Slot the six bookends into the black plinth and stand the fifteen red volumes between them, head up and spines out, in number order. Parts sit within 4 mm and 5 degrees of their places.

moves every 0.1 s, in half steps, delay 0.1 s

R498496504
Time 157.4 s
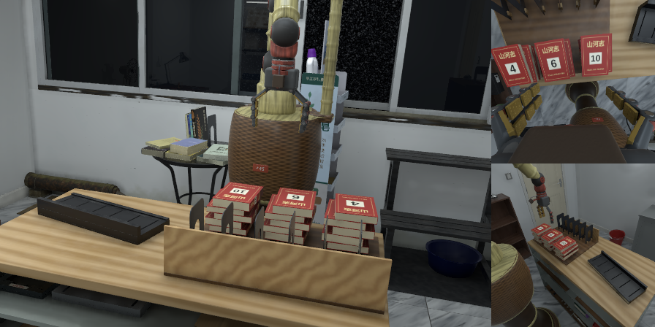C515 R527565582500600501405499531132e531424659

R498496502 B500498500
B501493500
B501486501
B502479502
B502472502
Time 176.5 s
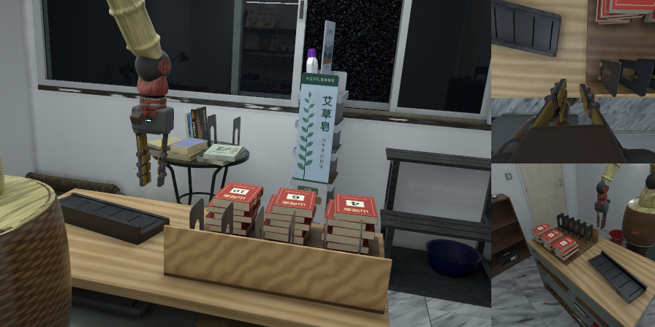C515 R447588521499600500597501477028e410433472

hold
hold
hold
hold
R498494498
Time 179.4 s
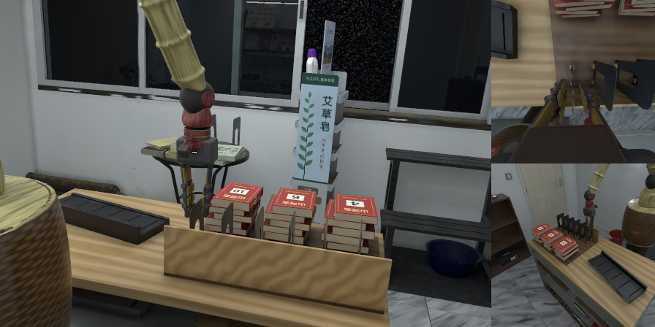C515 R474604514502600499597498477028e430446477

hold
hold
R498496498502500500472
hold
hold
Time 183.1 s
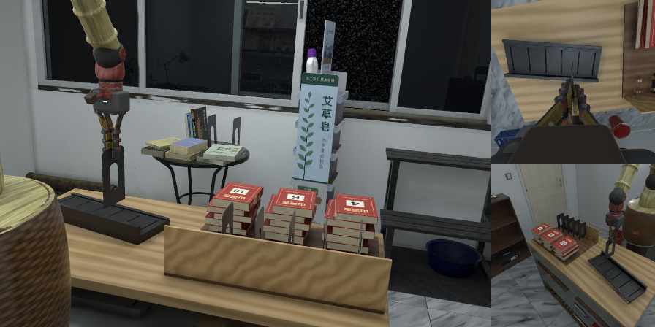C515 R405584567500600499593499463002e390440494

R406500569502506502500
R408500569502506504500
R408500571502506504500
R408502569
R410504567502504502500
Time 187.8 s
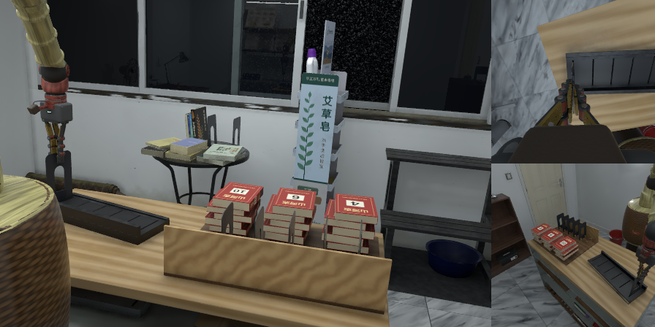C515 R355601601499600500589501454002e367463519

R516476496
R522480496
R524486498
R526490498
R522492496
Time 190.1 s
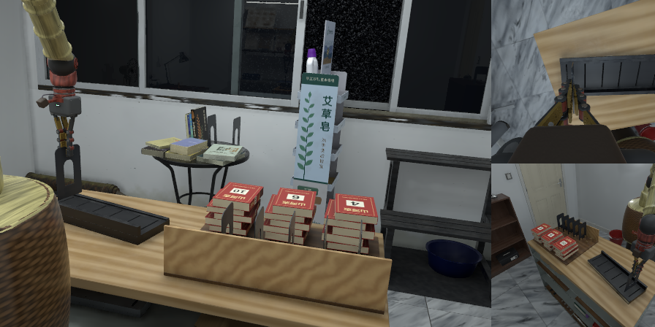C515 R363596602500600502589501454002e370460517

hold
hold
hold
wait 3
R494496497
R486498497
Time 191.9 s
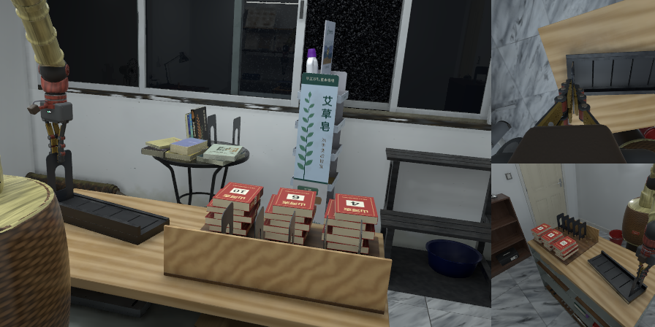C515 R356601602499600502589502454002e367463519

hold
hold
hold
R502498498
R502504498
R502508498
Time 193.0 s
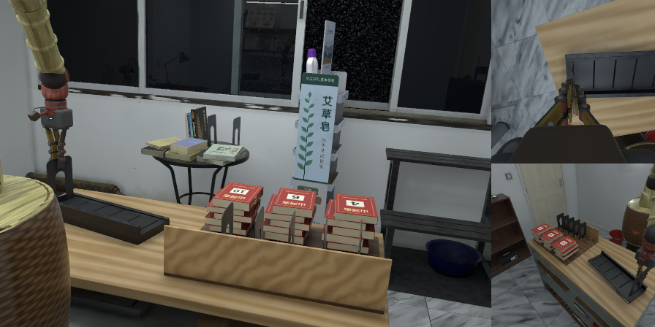C515 R355605602499600502589502454002e366466520

R502496498500500500522
hold
hold
hold
hold
hold
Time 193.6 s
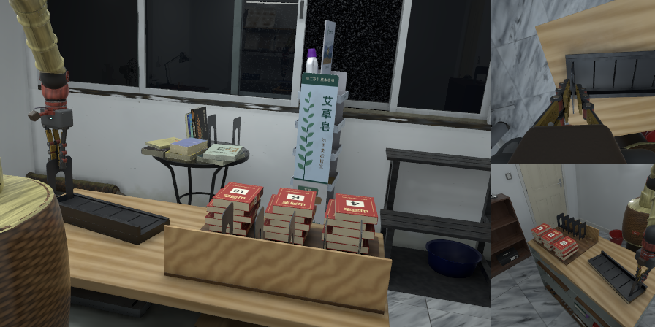C515 R355605602499600502589502454021e366466521

hold
hold
hold
R502490496
R502482496
R504470496
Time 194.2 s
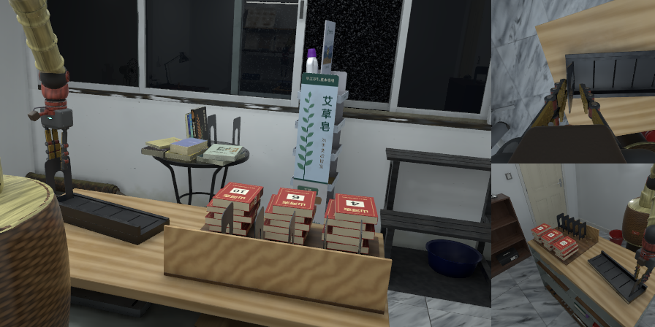C515 R355604602499600502589502454028e366465520

R509464493
R521458484
R532456473500498500500
R548458459500496500500
R564464450500496500500
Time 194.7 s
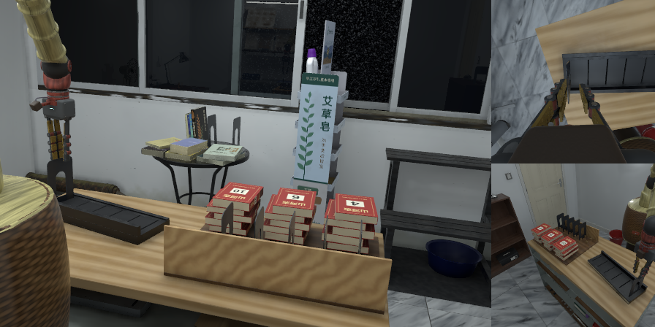C515 R361595598499600502590502456028e370457514

R579474440500496500500
R588484431498494500500
R593492425498494498500
R595492425498494498500
R597494422498494498500
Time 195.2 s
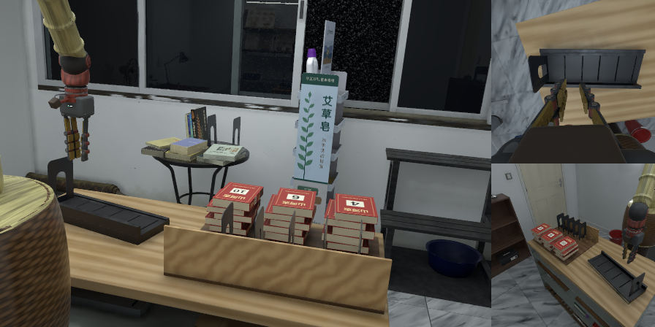C515 R382592581499600502592502460028e381447504

R597492422498494498500
R597494422500494498500
R597492424500494498500
R597494424498494498500
R597494424498494498500
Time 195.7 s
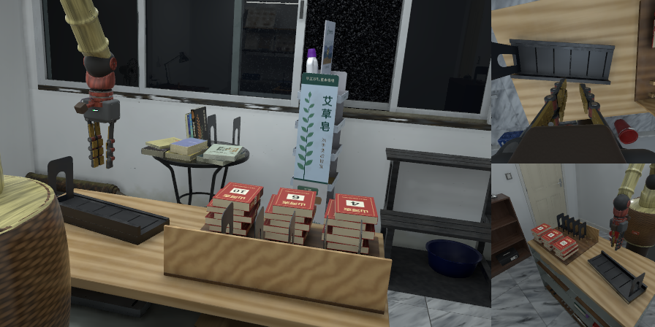C515 R406591562499600502594502465028e392441493

R597492424498494498500
R597492422498494498500
R597492422498494498500
R597494422498494498500
R597494424498494498500
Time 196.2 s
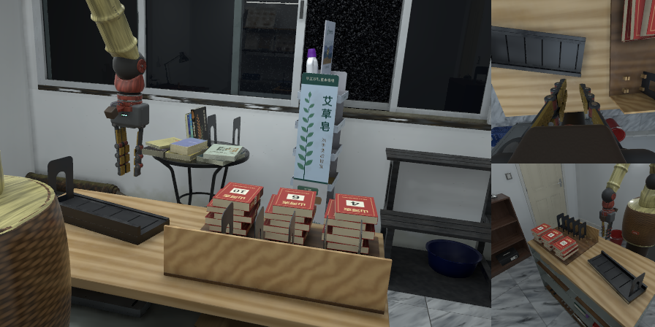C515 R428589546498600501595502469028e401437485

R597494424498494496500
R597492424498494496500
R595492425
R590492429498496498500
R580494436498494498500
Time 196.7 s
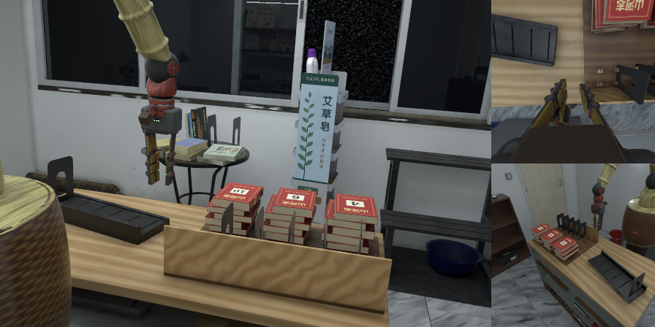C515 R454588525499600501597502474028e414436474

R567494447
R552494459498496496500
R536494473
R520494482
R509496491500500498500
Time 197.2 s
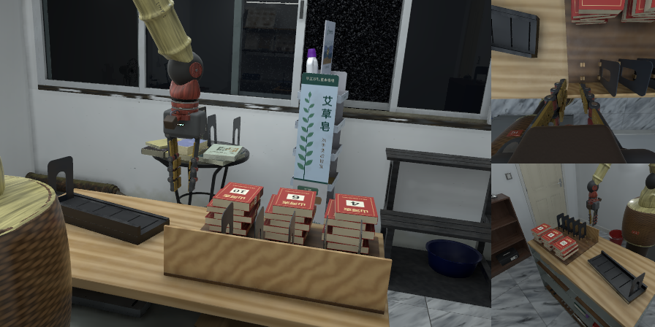C515 R466588516499600500597501477028e419436470

hold
hold
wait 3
R494496499
hold
hold
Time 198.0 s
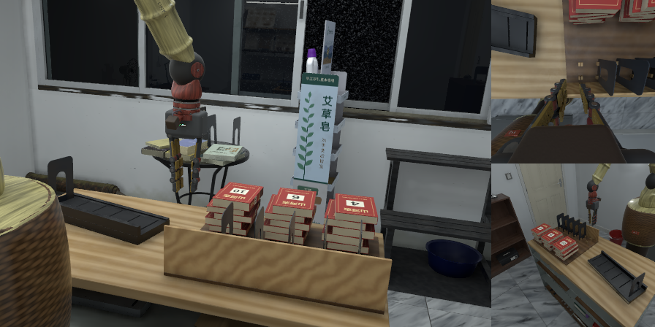C515 R467588516500600500597500477028e419436470

hold
hold
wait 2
R508498495
R521498492
R545498488
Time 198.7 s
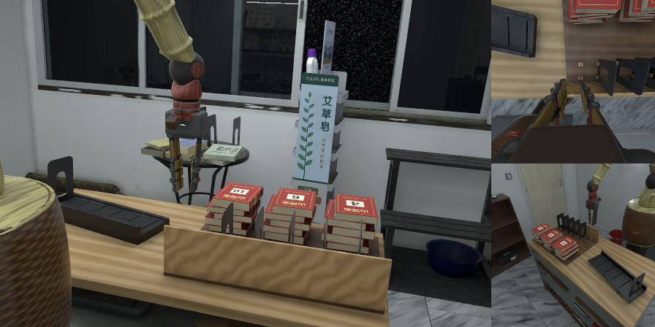C515 R468588515500600500597500477028e419436470

R565498484500500498500
R584502480
R588506476498500496500
R578514478
R561524484500502496500
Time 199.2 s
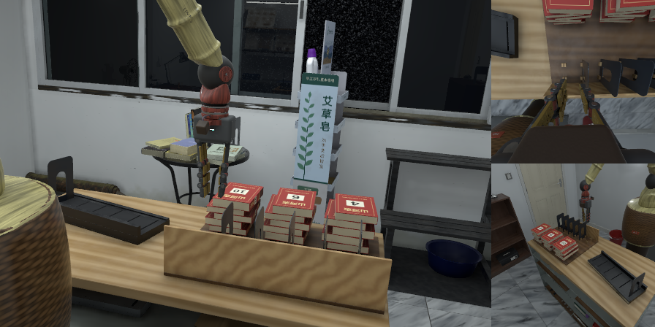C515 R488590511501600499597499477028e431441469

R535540491
R516550495500500496500
R502550496
R500542498
R498530498
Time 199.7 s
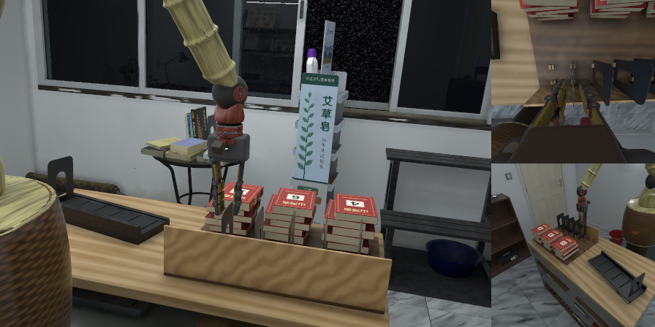C515 R493602510502600499597498477028e438449472

R498518498
R498506498
hold
hold
R498496498500500500472
hold
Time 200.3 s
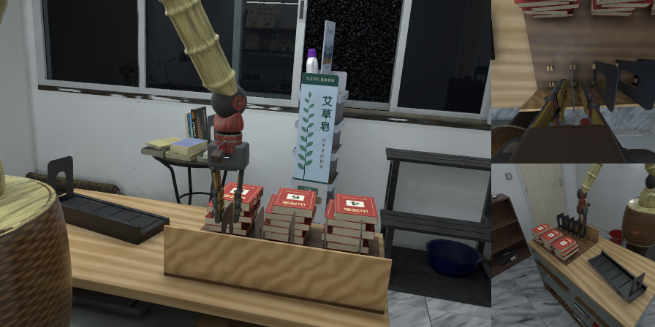C515 R493605509502600499597498477028e439451473

R498496498
hold
hold
hold
hold
hold
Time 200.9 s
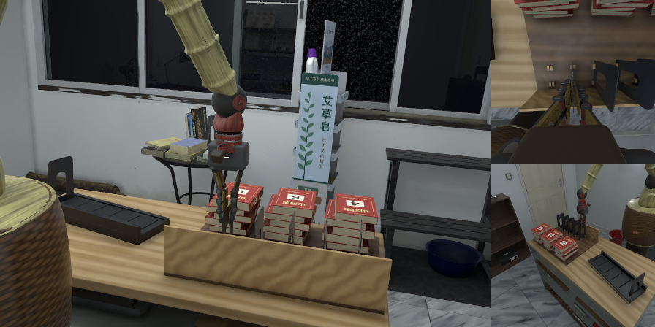C515 R493605509502600499597498477002e439451473

hold
hold
hold
R498492498
R496488498
R494478501
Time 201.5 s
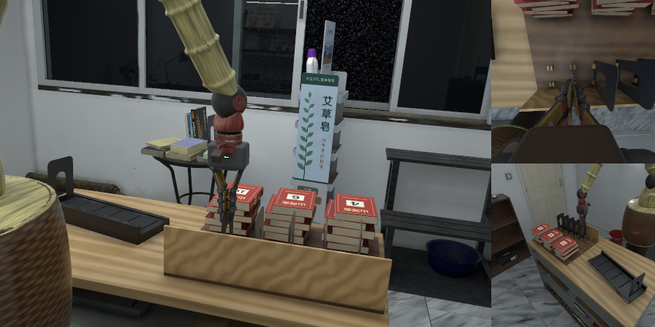C515 R493604510502600499597498477002e439450473

R490472503
R479464512
R466462519500502500500
R447460533502502504500
R434462542503504506500
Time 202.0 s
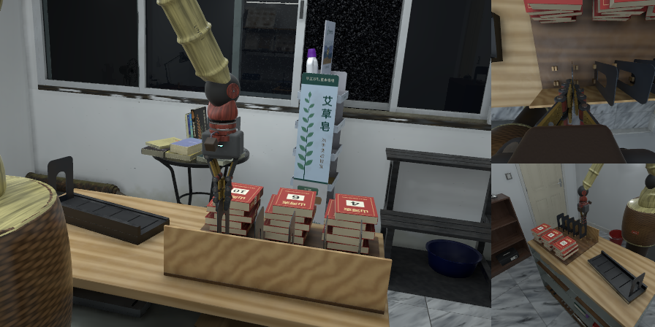C515 R487597514503600499597497476002e433445473

R425466553
R413472560500506502500
R406476565500506502500
R402478568502506502500
R402480568502506502500
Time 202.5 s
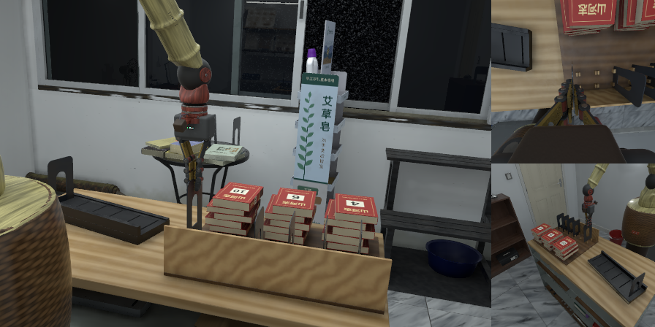C515 R469591527502600499596498472002e423441477

R402482566
R402484568502506504500
R402486570502506504500
R402490570502506504500
R402490570500504502500
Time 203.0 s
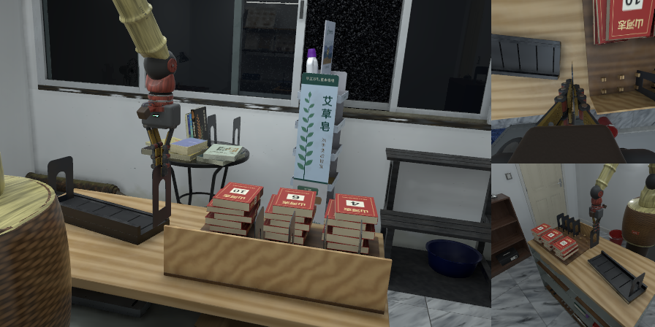C515 R445588544501600499594499467002e410439483

R402490568500506502500
R402488568502506502500
R402488568502506504500
R404488567502506504500
R404490569
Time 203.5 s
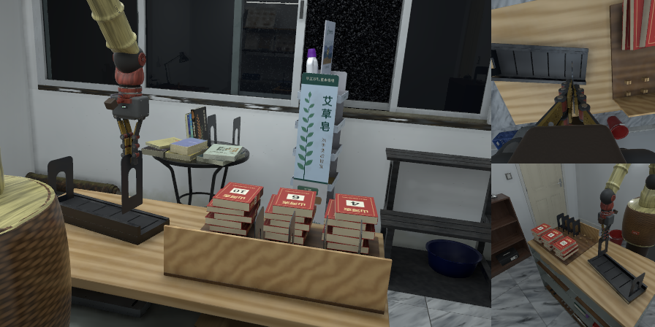C515 R419586563500600499592499462002e397441493

R404494569502506502500
R404498569502506502500
R404498567502506502500
R406502567502506504500
R410506563
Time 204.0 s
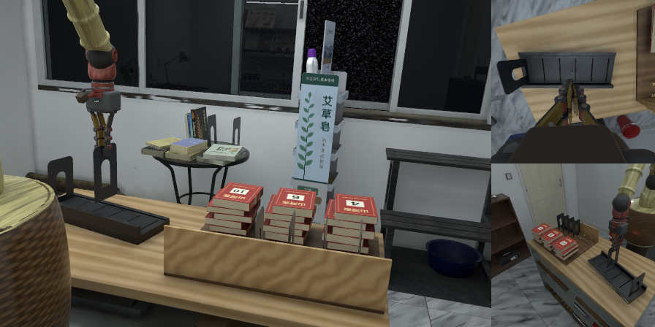C515 R397587579500600499591500458002e388444501

R419512558502504504500
R432516549502504502500
R447522537
R460524528502502502500
R475524516
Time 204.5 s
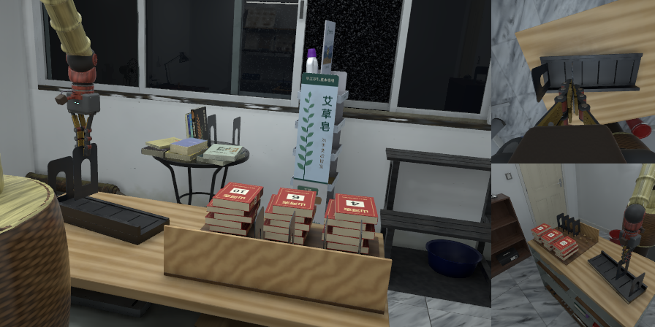C515 R378592593499600500589501455002e379454511

R489520507
R498512502
R500506500
R502502498
hold
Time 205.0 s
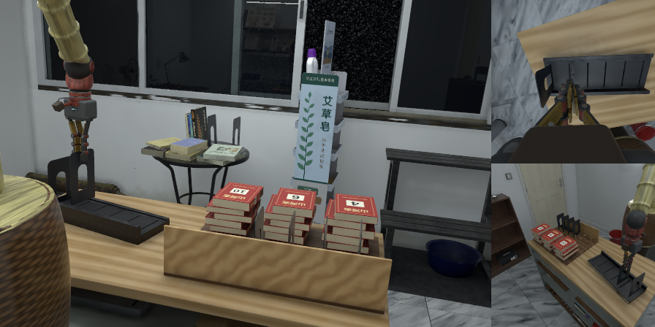C515 R376596594498600500589502455002e378456514

hold
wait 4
R506494497
hold
hold
hold
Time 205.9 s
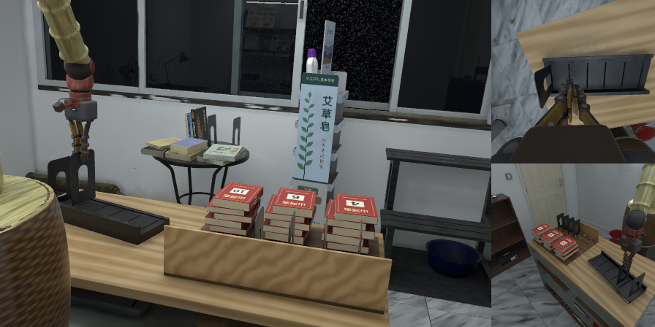C515 R377597594498600500589502455002e378457514

hold
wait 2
R496496496
R487498495
R479502494500502498500
R475502494
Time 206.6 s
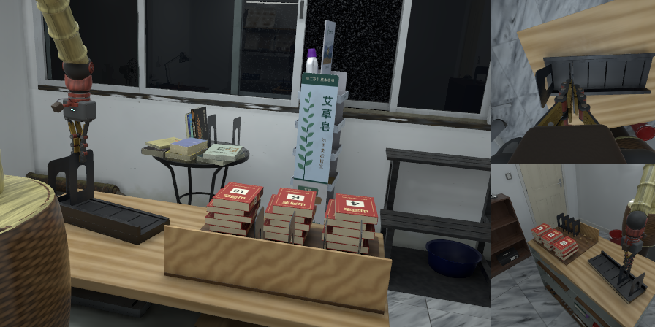C515 R375597594499600500589501454002e377457514

R479504494
R490502497
R498506496
R502506498
R502510496
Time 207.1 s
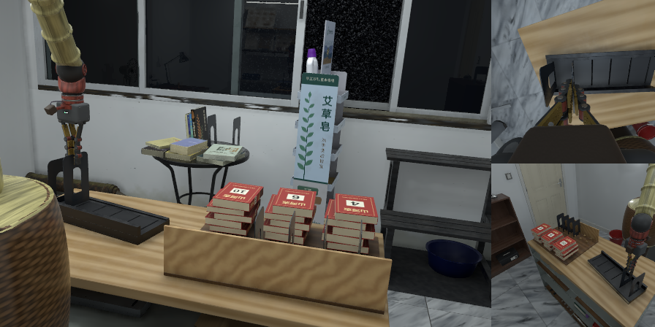C515 R372600594499600500589501454002e375458515

R502508496
R500508496
R502504498
hold
hold
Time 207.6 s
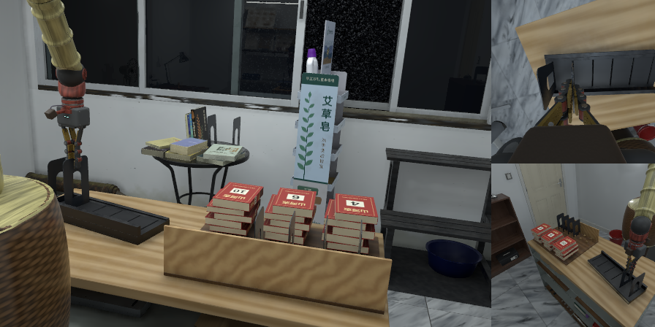C515 R371602594499600500589501454002e375460516

hold
R502498496
R500504496
R500508496
R502510498
R502508498
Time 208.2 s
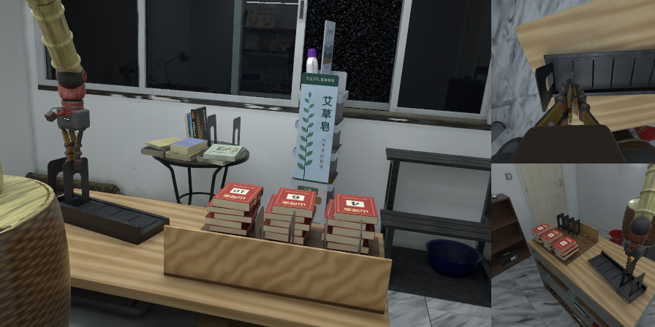C515 R371604594499600500589500454002e375461516

R502506498500500500500
R502500498
hold
hold
R502500498500500500522
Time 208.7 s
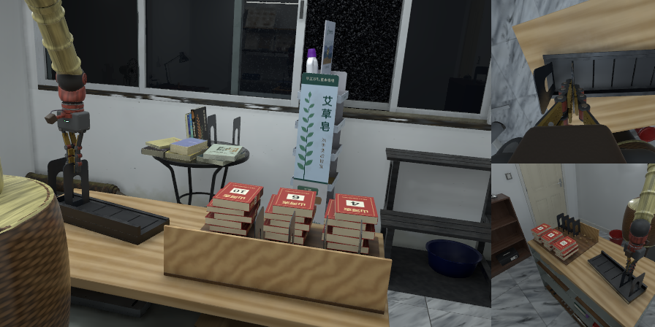C515 R371605594500600500589500454002e375462517

hold
hold
hold
hold
R502494496
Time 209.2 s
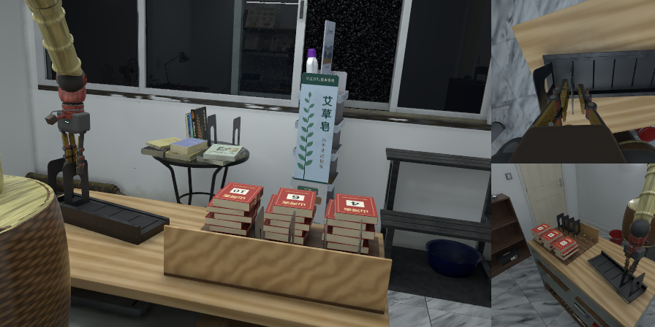C515 R371606594500600500589500454028e375462517

hold
hold
R502494498
R502488498
R504478496
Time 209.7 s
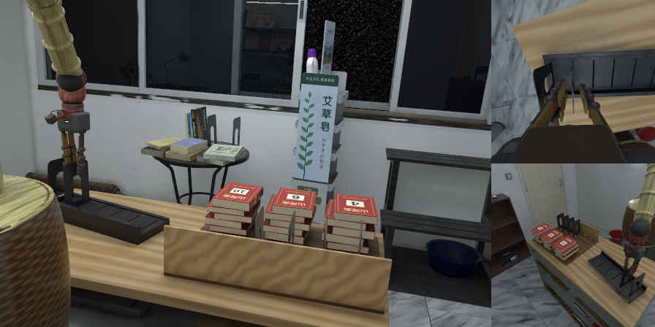C515 R371605594500600500589500454028e375462517

R505466493
R513458489
R524456480500498500500
R541458468
R558462458500496500500
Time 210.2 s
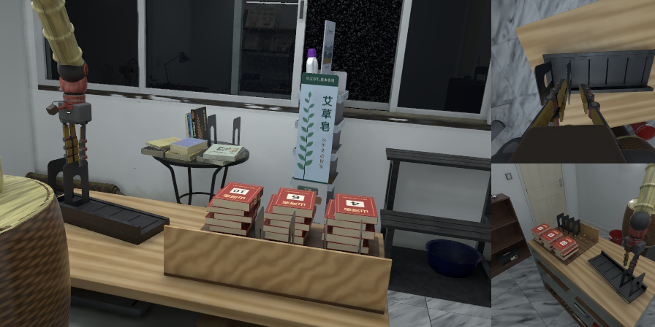C515 R376596590500600500589500455028e377455512

R575470447500496500500
R586480436500494500500
R594486429500494500500
R597492426498494498500
R600492428498494498500
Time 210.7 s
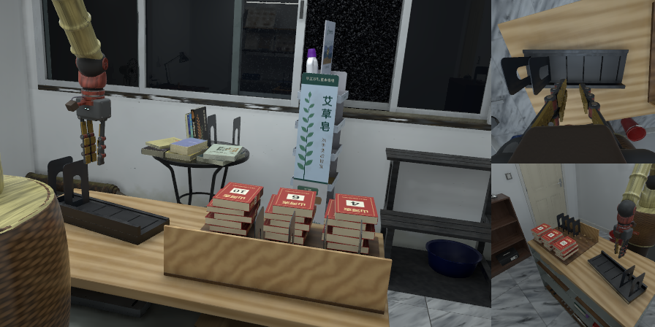C515 R397592575499600501591501459028e388446501

R600494428498494498500
R599494426500494498500
R599492426500494498500
R599492426500494498500
R601492426498494498500
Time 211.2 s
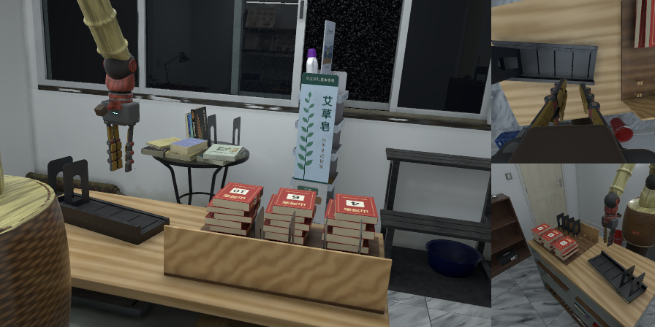C515 R421591558499600501593501464028e399441491

R599494426498494498500
R599492426498494498500
R599494426500494498500
R599492426500494498500
R599492426498494498500
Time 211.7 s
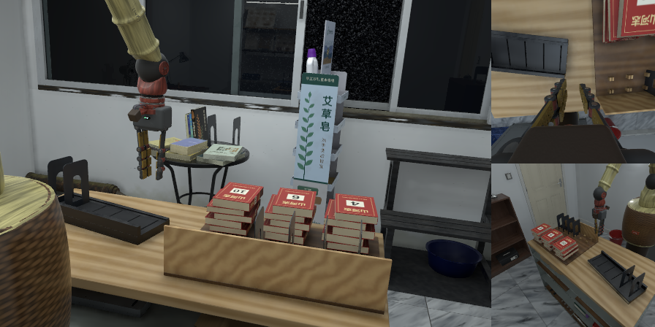C515 R446590539499600501595501469028e411439482

R598492428498494498500
R598492428498494496500
R598492428500494496500
R594492431500494498500
R588492435498496498500
